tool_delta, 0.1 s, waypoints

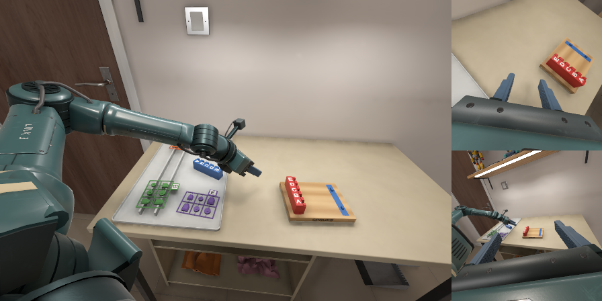R 392 138 -55, -26 7 96, 97 -1 26, 110. L 79 384 460, 61 70 36, 52 -1 -86, 50. Base. Head 35 35. Camera 479, 0 57 82, 100 0 0

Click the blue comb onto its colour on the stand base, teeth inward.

R500500500 L483462483479497522500 B500500500 E499500
